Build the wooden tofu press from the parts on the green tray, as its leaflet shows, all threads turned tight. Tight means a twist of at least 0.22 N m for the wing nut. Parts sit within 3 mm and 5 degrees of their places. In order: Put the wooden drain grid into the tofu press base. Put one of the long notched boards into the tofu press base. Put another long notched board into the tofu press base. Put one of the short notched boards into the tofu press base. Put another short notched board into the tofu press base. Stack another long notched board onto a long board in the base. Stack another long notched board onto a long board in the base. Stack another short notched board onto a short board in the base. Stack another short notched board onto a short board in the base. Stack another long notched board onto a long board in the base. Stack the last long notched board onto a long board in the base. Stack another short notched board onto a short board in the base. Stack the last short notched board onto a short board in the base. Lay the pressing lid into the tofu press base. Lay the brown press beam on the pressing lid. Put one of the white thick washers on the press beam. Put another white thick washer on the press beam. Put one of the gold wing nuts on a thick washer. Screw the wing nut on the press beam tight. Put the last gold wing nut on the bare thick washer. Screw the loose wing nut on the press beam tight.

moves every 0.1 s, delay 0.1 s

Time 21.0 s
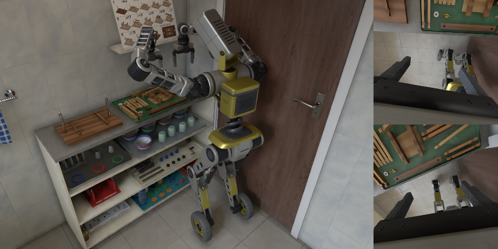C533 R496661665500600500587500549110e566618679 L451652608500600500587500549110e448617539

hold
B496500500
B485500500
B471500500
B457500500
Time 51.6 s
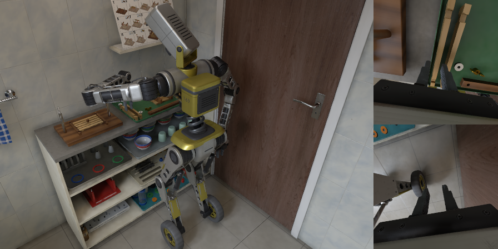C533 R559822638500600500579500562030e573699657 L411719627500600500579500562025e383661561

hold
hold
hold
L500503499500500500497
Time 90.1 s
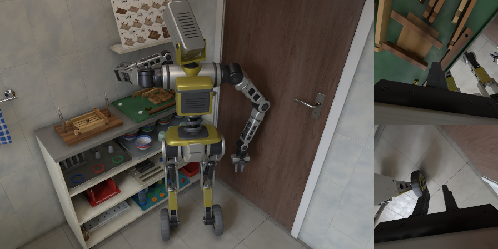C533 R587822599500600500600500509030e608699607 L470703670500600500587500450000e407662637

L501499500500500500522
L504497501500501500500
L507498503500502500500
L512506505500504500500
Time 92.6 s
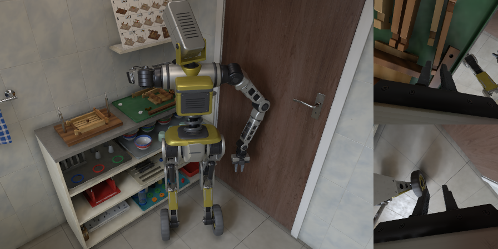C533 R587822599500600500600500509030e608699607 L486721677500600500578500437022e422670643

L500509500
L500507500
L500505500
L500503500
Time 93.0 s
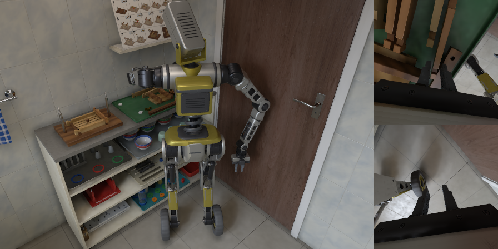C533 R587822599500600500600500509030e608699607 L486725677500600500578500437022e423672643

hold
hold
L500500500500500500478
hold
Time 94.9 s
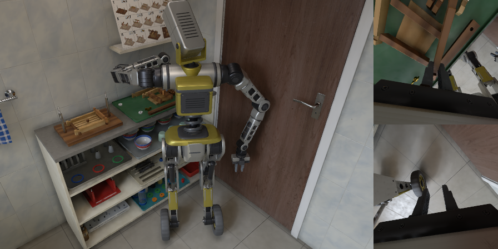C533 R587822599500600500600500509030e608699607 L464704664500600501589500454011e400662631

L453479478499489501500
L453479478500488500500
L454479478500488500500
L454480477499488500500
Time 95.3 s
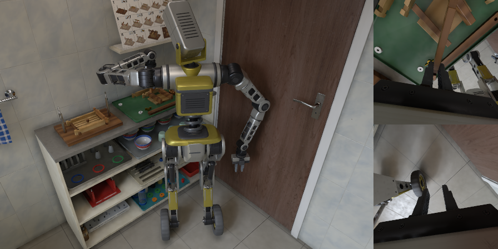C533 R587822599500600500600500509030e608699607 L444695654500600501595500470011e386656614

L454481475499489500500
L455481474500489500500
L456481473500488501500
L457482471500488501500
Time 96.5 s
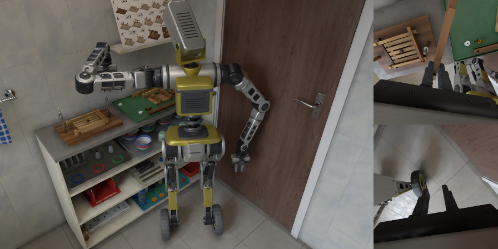C533 R587822599500600500600500509030e608699607 L389673614501600500598499522011e385634544

L466517463500489501500
L468525465500489500500
L469529466500489500500
L469532467500489501500
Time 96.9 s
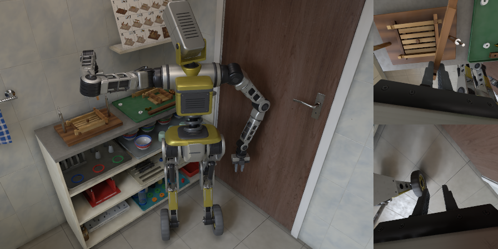C533 R587822599500600500600500509030e608699607 L375678600500600500593500536011e396632529

L469533468500489501500e511506488
L469532469500489500500e506508493
L469531470499489500500e503510495
L471530474499490501500e500507499
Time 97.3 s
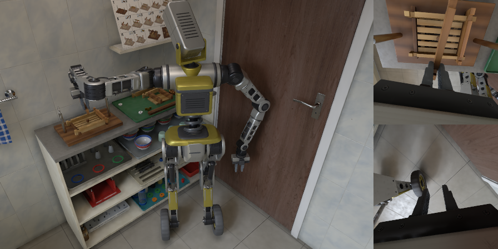C533 R587822599500600500600500509030e608699607 L360694583501600501585499553011e401634524

L474528478500491501500e498507501
L482522485500494501500
L490516492500497501500
L496509497
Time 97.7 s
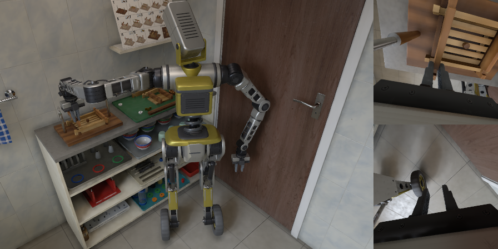C533 R587822599500600500600500509030e609699608 L350706574500600500577500563011e400638524

hold
hold
hold
hold
L500504500
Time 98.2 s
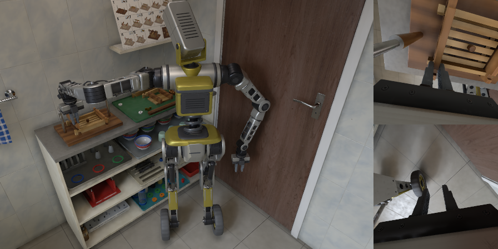C533 R587822599500600500600500509030e609699608 L349709573500600500577500564011e400638524

L501508499
L500509499
L500509500
L500508500
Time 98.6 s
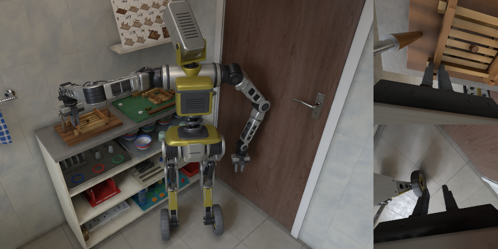C533 R587822599500600500600500509030e609699608 L349712572500600500577500564011e400639524

L500507500
L501506500
L501505501
L501504501
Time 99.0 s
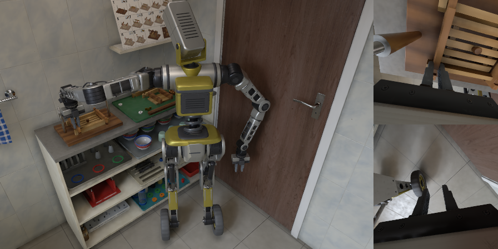C533 R587822599500600500600500509030e609699608 L349715572500600500577500564011e399640524

hold
L500501500
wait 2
L500501500500500500511
hold
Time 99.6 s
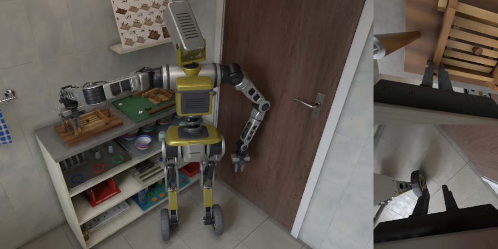C533 R587822599500600500600500509030e609699608 L349716573500600500577500564011e399640525

hold
hold
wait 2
L500490500500500500504
L501482500
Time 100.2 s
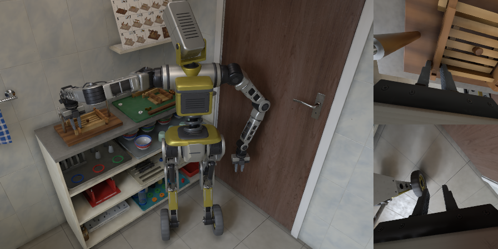C533 R587822599500600500600500509030e609699608 L349715573500600500577500564023e399640525

L504482501
L507485502499502499500
L516489506499505500500e506497495
L526492511500507500500e508498493
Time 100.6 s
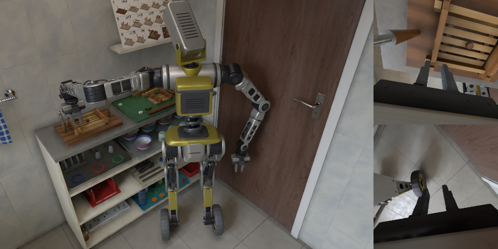C533 R587822599500600500600500509030e609699608 L351708573500600499578500562026e400637524

L534489518500508501500e508497493
L538484524499510502500
L539484530498511503500
L538486535498512503500
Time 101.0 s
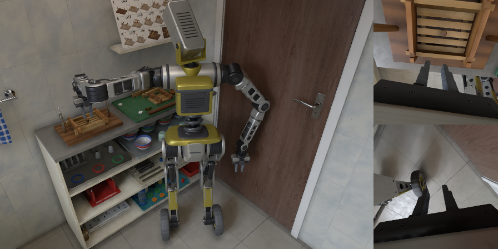C533 R587822599500600500600500509030e608699607 L366702582497600498586503551026e403635521

L536490539498513502500
L533494542499514502500e475503525
L532499544499515502500e470507533
L531502545500515503500e469507540
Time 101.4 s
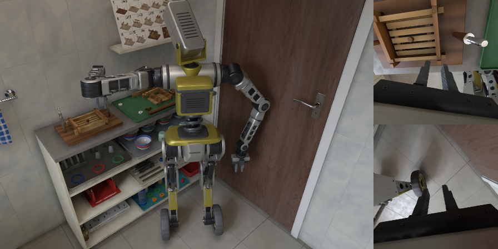C533 R587822599500600500600500509030e608699607 L380699597493600497593508536026e396634529

L529505545500515503500e470507547
L528507546500516502500e471512552
L528508547500516502500
L527509548500516502500
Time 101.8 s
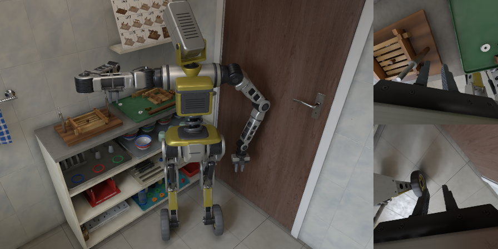C533 R587822599500600500600500509030e609699608 L394701620487599499599513510026e382638548

L527510547500516502500
L526510547501516503500
L525511547501516503500
L525512548501517503500
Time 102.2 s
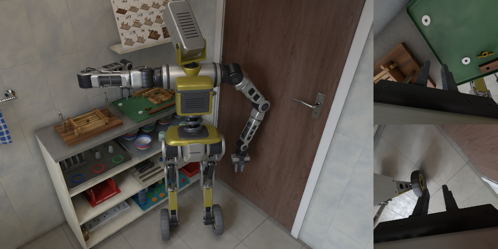C533 R587822599500600500600500509030e608699607 L404705638484599501598516489026e376645575

L524512549501517503500
L523512549502517503500
L520512549502517504500e516511547
L516512549503518504500
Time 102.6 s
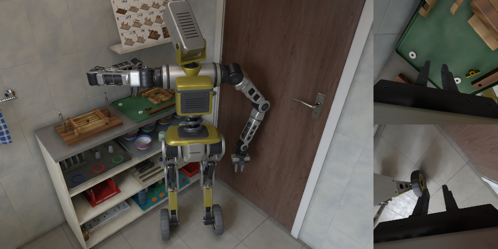C533 R587822599500600500600500509030e608699607 L415711662480598508590521463026e379653600

L512511549504518505500
L509511546504517506500
L508510545505517506500
L507509544505516505500
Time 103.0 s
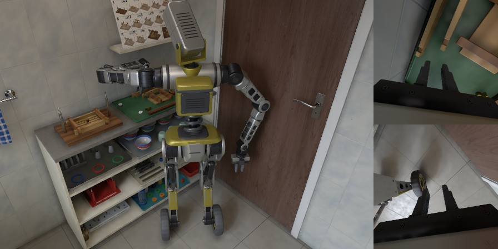C533 R587822599500600500600500509030e608699608 L420715680476596516578529444026e387657616

L506507539504514503500
L504505532502512501500
L502507521501508500500
L500509512501504500500
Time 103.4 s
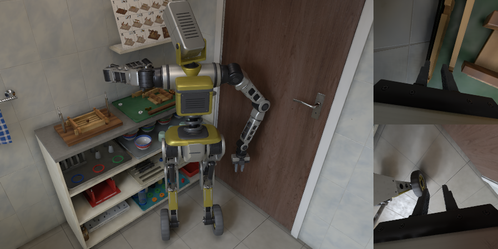C533 R587822599500600500600500509030e608699608 L423718698477594526562535430026e393659625

L499507504
hold
L500500500
hold
L500501500
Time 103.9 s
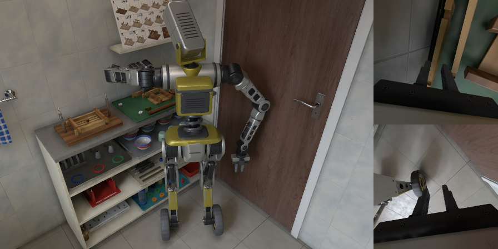C533 R587822599500600500600500509030e608699608 L423721700477593527560536429026e395660626

L499504501
L498507501500501500500
L498509502e501500501
L498509503
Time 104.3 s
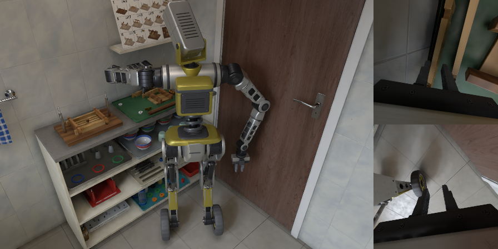C533 R587822599500600500600500509030e608699607 L423723700477593528560536428026e395661626

L498507503
L499505501
L499503500
hold
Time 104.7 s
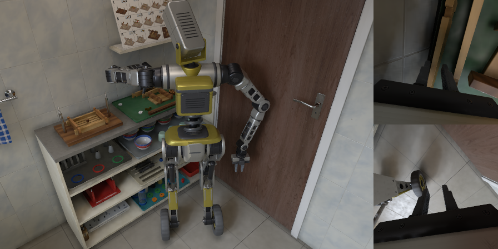C533 R587822599500600500600500509030e608699607 L422726701477593528560536428026e395661627

hold
hold
L501501499500500500474
L502502497
L502502497
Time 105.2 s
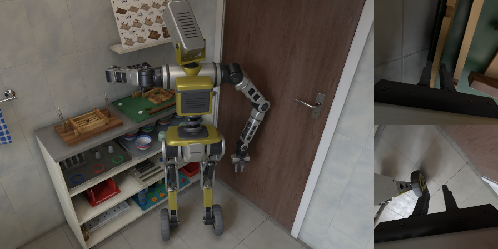C533 R587822599500600500600500509030e608699607 L422726701477593528560536428012e395661627

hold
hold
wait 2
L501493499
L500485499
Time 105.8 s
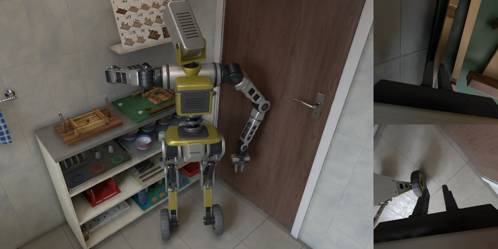C533 R587822599500600500600500509030e608699607 L422726700477593528560536428011e395661626

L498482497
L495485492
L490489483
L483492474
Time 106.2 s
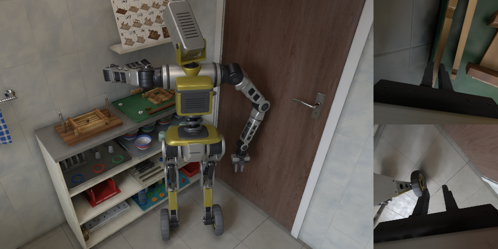C533 R587822599500600500600500509030e608699607 L421719698477593528560536428012e393659625

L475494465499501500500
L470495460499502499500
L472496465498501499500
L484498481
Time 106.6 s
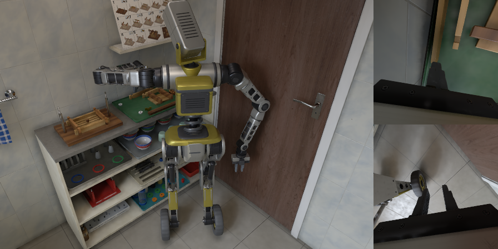C533 R587822599500600500600500509030e608699607 L410716682478594528559535427000e383656610

hold
hold
L502496502500500500525
L504493504500499500500
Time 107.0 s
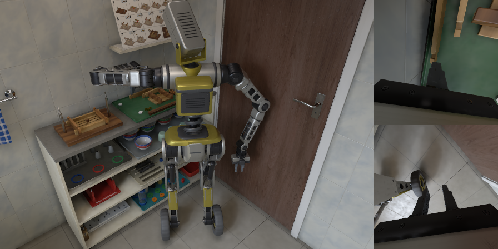C533 R587822599500600500600500509030e608699607 L408716680478594526559534427000e381655605

L509497509500498500500
L512505513500497500500
L511507513499497499500
L510506511498498498500
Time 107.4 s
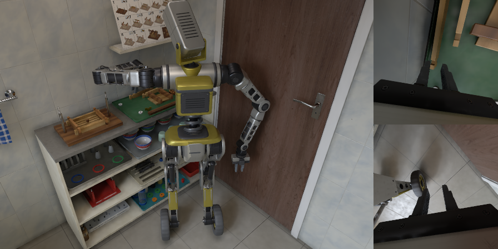C533 R587822599500600500600500509030e608699607 L412716684478594526561534428025e383655610

L510503511
L510503513499498499500
L511503516499497499500
L511505519500497500500
